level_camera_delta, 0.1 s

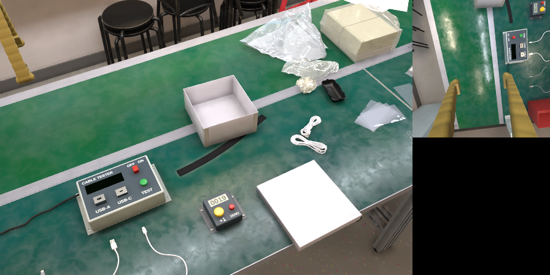R -508 630 822, 0 100 0, 43 0 -90, 140. Camera 994, -2 76 65, 100 3 0

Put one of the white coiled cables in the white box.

R500500500500500500460
